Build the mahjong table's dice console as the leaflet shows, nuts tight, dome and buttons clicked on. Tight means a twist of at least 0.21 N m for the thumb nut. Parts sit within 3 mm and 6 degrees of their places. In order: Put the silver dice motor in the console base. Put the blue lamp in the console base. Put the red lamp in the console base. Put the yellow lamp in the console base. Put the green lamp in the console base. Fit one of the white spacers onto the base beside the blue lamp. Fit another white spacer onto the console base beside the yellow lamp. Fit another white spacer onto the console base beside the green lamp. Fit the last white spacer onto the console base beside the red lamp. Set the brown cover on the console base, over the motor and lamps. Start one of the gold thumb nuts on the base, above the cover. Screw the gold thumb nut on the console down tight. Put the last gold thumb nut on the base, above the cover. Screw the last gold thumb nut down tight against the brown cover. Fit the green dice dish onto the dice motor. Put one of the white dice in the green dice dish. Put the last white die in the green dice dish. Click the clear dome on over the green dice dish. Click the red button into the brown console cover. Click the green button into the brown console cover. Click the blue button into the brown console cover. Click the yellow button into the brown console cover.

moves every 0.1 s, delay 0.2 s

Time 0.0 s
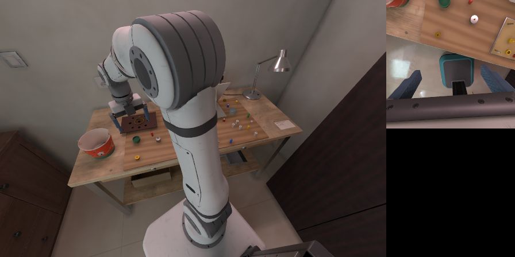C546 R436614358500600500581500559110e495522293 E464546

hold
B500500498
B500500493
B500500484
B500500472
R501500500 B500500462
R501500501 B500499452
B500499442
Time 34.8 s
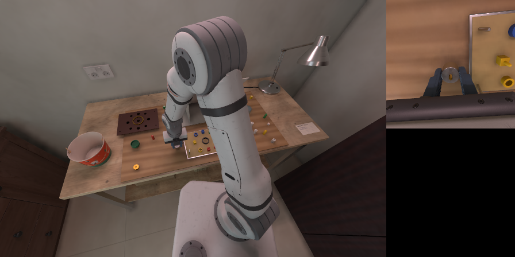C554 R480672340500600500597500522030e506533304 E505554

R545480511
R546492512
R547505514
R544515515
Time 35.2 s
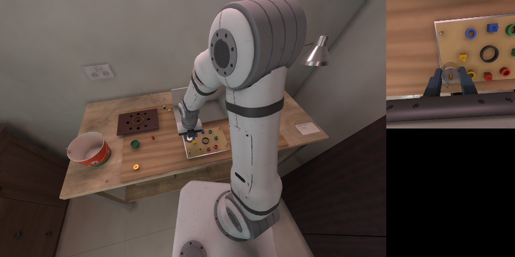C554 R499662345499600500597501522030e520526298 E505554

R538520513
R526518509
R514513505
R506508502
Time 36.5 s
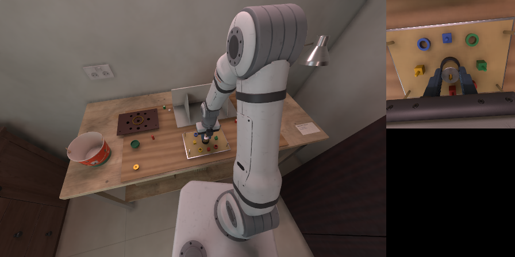C554 R519672351500600500597500522030e528530310 E505554

R500506500
R501507500
R500508500
hold
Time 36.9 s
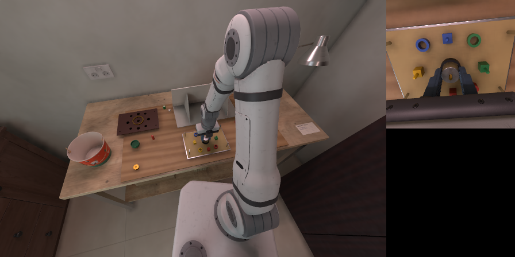C554 R519675351500600500597500522030e528531312 E505554

R500501500
hold
hold
R500501499500500500512
hold
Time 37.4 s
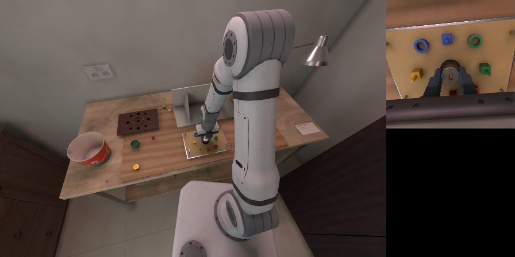C554 R519676351500600500597500522030e527533313 E505554

hold
R500501500
hold
hold
R500494500
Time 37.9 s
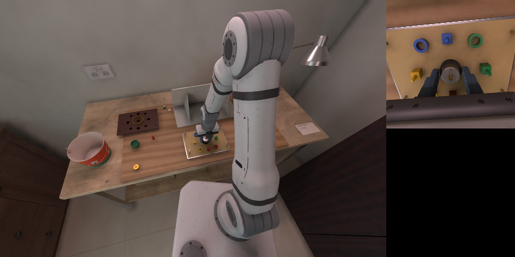C554 R519677351500600500597500522042e527533314 E505554

R500484500
R502479499
R505481498
R514481496
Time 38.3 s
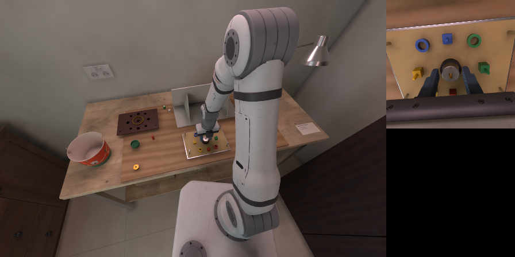C554 R519674351500600500597500522042e528531311 E505554

R526475492
R537472489
R543475488
R546483489
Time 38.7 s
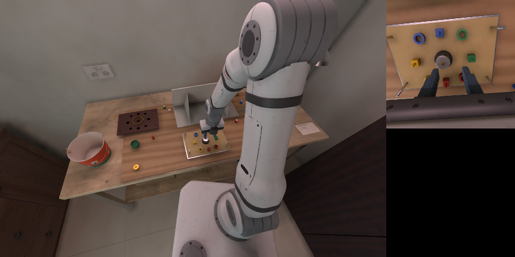C554 R525664349500600500597500522042e533525301 E505554

R548492489
R549500487
R549507487
R548513488
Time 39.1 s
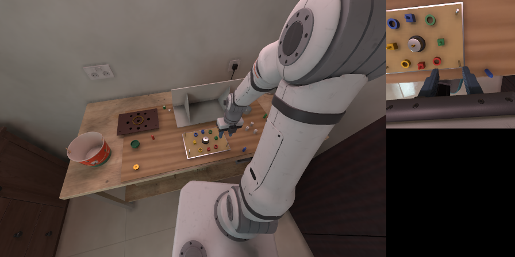C554 R544656344499600500597501522042e542521291 E505554

R546519488
R537522490
R523523494
R511517498
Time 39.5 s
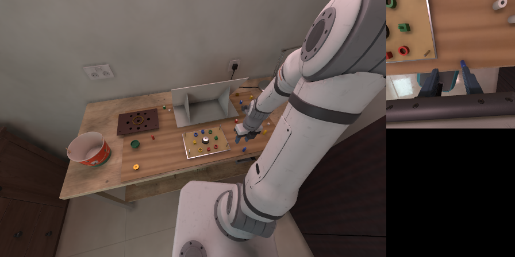C554 R565661339499600500597501522042e551522293 E505554

R504508499
R501502499500500499500
R500500500
hold
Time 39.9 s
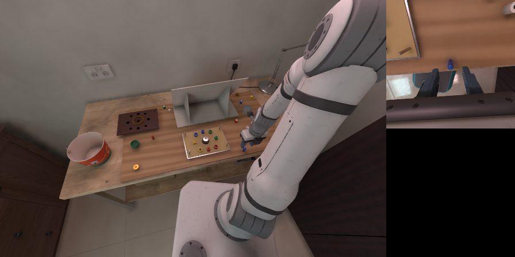C554 R571668337499600500597501522042e556525299 E505554

hold
R499511500500500500487
R499522500
R500525500
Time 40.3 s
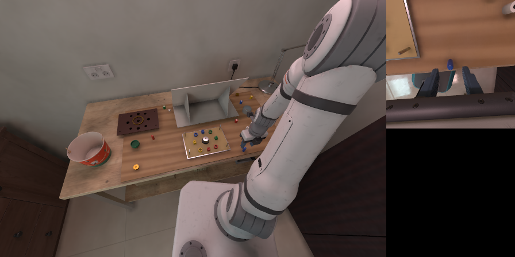C554 R571668337500600500597500522042e556525299 E505554

R500520500
R500511499
hold
hold
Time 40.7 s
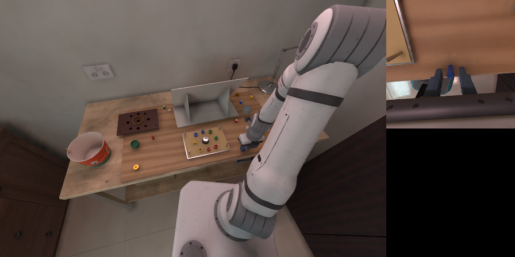C554 R571677337500600500597500522029e559531308 E505554

hold
R500500500500500500471
hold
hold
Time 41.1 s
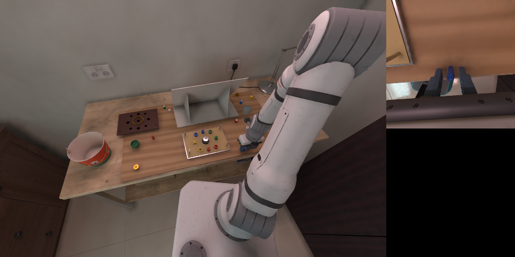C554 R571678337500600500597500522029e560531309 E505554

hold
hold
hold
R498492501
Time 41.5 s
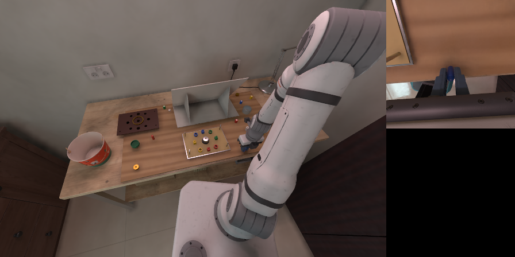C554 R571678337500600500597500522012e560531309 E505554

R494479503
R484470507
R472468514
R462472520
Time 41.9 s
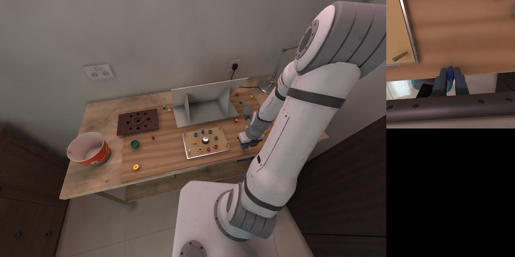C554 R569673338500600500597500522012e557529306 E505554

R456477522
R453483520
R451488518
R449494517
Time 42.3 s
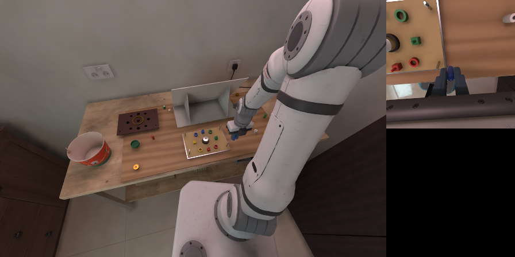C554 R552661347501600500597499522012e547524298 E505554

R448499515
R448503515
R448506515
R450511515
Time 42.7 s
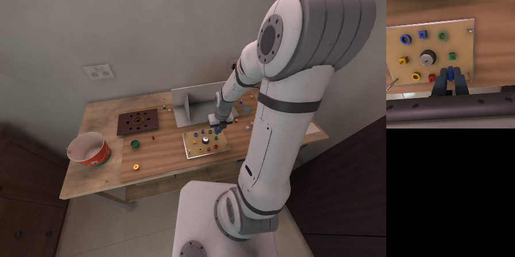C554 R530659354501600500597499522012e537524299 E505554

R451516515
R461520512
R476522507
R490519503
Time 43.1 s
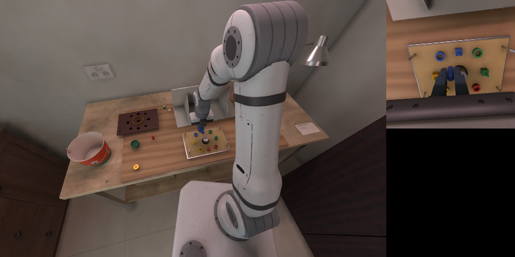C554 R509664360501600500597499522012e526529307 E505554

R497512502
hold
R500501500
hold
